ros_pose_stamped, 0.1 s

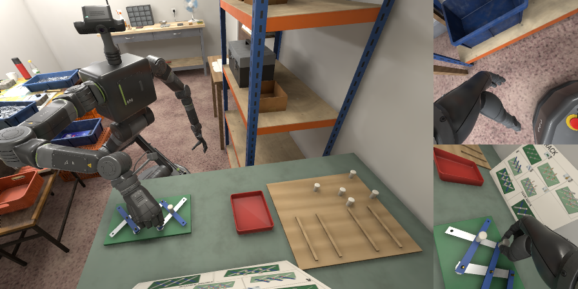R 594 -407 895, 4 -1 -100, 97 -25 4, 1, tips 14 35 124, 17 57 125, 7 45 63, -10 43 56, -22 42 51. L 102 400 347, -26 -48 -84, -57 -62 54, 96, tips 15 12 123, 21 -106 124, 4 -106 125, -13 -107 122, -28 -104 102. Base. Camera 951 -563 1472, -43 63 -65, 85 52 -6
right_pose: {position: {x: 0.5938, y: -0.4074, z: 0.8952}, orientation: {x: 0.790, y: 0.613, z: 0.011, w: 0.015}}
right_gripper: {position: 0.0006}
right_thumb: {thumb_x: 0.0144, thumb_y: 0.0353, thumb_z: 0.1237}
right_index: {index_x: 0.0172, index_y: 0.0573, index_z: 0.1251}
right_middle: {middle_x: 0.0067, middle_y: 0.0446, middle_z: 0.0627}
right_ring: {ring_x: -0.0101, ring_y: 0.0429, ring_z: 0.0563}
right_little: {little_x: -0.0221, little_y: 0.0418, little_z: 0.0513}
left_pose: {position: {x: 0.1023, y: 0.4003, z: 0.3469}, orientation: {x: 0.900, y: -0.330, z: -0.043, w: 0.282}}
left_gripper: {position: 0.0960}
left_thumb: {thumb_x: 0.0151, thumb_y: 0.0120, thumb_z: 0.1231}
left_index: {index_x: 0.0211, index_y: -0.1057, index_z: 0.1242}
left_middle: {middle_x: 0.0040, middle_y: -0.1062, middle_z: 0.1253}
left_ring: {ring_x: -0.0125, ring_y: -0.1069, ring_z: 0.1215}
left_little: {little_x: -0.0281, little_y: -0.1044, little_z: 0.1022}
base: {forward: 0.0000, left: 0.0000, turn_left: 0.000}

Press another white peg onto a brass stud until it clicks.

right_pose: {position: {x: 0.5930, y: -0.4085, z: 0.8863}, orientation: {x: 0.790, y: 0.613, z: 0.008, w: 0.013}}
right_gripper: {position: 0.0000}
right_thumb: {thumb_x: 0.0176, thumb_y: 0.0583, thumb_z: 0.1147}
right_index: {index_x: 0.0203, index_y: 0.0335, index_z: 0.1141}
right_middle: {middle_x: 0.0066, middle_y: 0.0446, middle_z: 0.0625}
right_ring: {ring_x: -0.0102, ring_y: 0.0430, ring_z: 0.0561}
right_little: {little_x: -0.0217, little_y: 0.0418, little_z: 0.0513}
left_pose: {position: {x: 0.1025, y: 0.4002, z: 0.3470}, orientation: {x: 0.900, y: -0.330, z: -0.044, w: 0.281}}
base: {forward: 0.0001, left: 0.0001, turn_left: 0.000}
